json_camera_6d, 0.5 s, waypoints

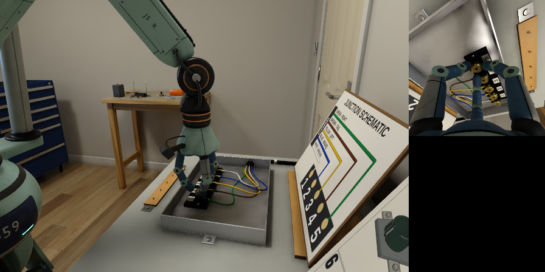R -11 116 601, 3 95 32, -33 -29 90, 24, tips 0 -20 146, 17 10 147, -17 10 146. Base. Camera 343, -3 -95 -31
{"arm": {"position": [-0.011, 0.116, 0.601], "rotation": [-0.944, 0.133, -0.301, -0.327, -0.288, 0.900], "gripper": 0.024, "thumb": [0.000, -0.020, 0.146], "index": [0.017, 0.010, 0.147], "middle": [-0.017, 0.010, 0.146]}, "base": [0.000, 0.000, 0.000]}

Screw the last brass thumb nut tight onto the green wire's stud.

{"arm": {"position": [-0.011, 0.122, 0.603], "rotation": [-0.153, 0.317, -0.936, -0.988, -0.018, 0.155], "gripper": 0.024, "thumb": [0.000, -0.020, 0.146], "index": [0.018, 0.010, 0.147], "middle": [-0.017, 0.010, 0.146]}, "base": [0.000, 0.000, 0.000]}
